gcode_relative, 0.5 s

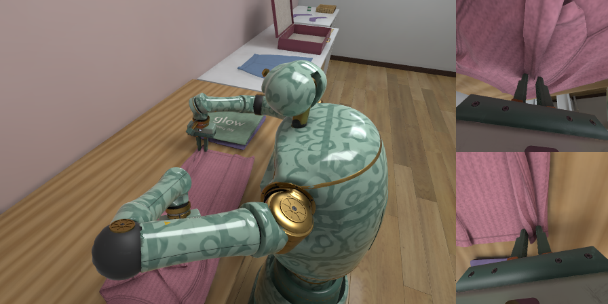R 530 -227 24, -1 1 -100, 99 14 -1, 18. L 356 262 33, -28 37 -88, -80 -60 0, 18. Base. Camera 103 625 725, 27 -75 -61, -94 -35 2

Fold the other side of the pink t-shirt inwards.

T1 G91 G1 X-24.4 Y-3.0 Z-0.9 A0.0 B0.0 C0.2 S22.0
T2 G91 G1 X-13.7 Y-10.2 Z-0.5 A0.0 B0.0 C0.0 S21.5
